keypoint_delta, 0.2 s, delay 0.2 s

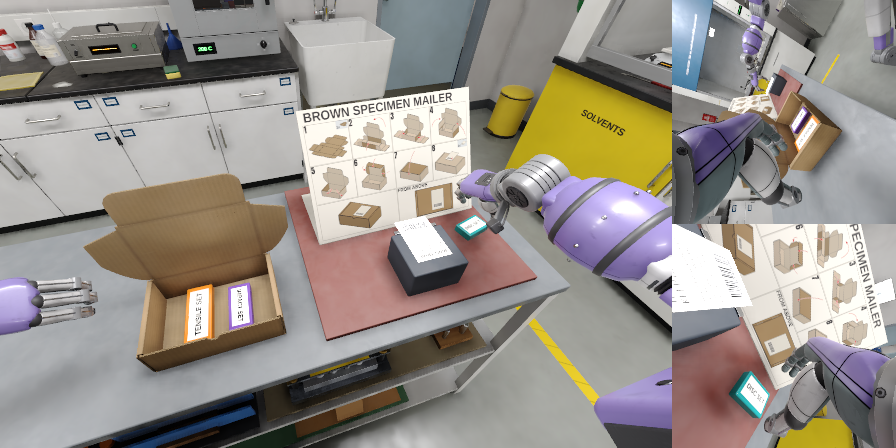R 330 470 508, 42 87 26, -53 0 85, 69, tips 15 5 124, 21 88 125, 4 89 125, -12 89 122. L -404 405 209, -7 86 50, -96 7 -26, 58, tips 15 -10 124, 21 -83 125, 4 -83 125, -13 -83 122. Base. Head -17 46. Camera 560, 0 72 70, 100 0 0

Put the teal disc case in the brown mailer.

R498545498496500509506500491t500508500i500494500m500495500r500490500 L500500500504500501496501499t500500500i500500500m500501500 B500500500 E500500
